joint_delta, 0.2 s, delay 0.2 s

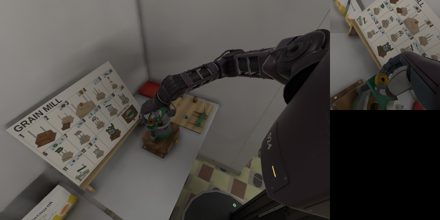R joints 28 55 -47 120 32 -66 43, 455 -183 225, 1 0 -100, 98 21 1, 23, tips 13 21 104, 20 57 105, 6 57 105, -9 36 47, -18 35 42. Torso joints 851. Base. Camera 262 182 742, 22 -63 -74, -96 -29 -4

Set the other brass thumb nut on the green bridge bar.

R490493496485487515498485t500508498i499497499m500496499r500500500l500500500 B500500500
